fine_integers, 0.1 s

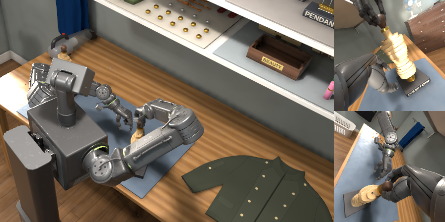R 408 16 320, 1 0 -100, 28 96 0, 25, tips 13 22 104, 21 59 105, 5 60 105, -8 34 49, -18 33 44. L 413 120 188, -9 -35 -93, -49 83 -27, 23, tips 12 -15 104, 13 -64 105, 5 -37 62, -9 -34 55, -18 -34 49. Base. Camera -421 -879 1596, 53 48 -70, 74 -66 11
40834,1568,31959,4467,31009,-38,2532,1293,2164,10413,2062,5949,10497,516,5964,10494,-786,3393,4914,-1769,3319,4446,41310,12008,18842,7148,-28391,4805,2270,1236,-1491,10418,1307,-6369,10528,483,-3673,6204,-865,-3403,5504,-1845,-3375,4900,0,0,0

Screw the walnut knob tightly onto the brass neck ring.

40938,1520,31947,-339,31332,-38,2771,1272,2204,10406,2058,6202,10494,516,6212,10489,-798,3412,4905,-1757,3320,4512,41358,11970,18834,7153,-28399,4779,2272,1223,-1499,10418,1302,-6369,10525,478,-3675,6215,-865,-3396,5499,-1815,-3378,4846,-4,10,0
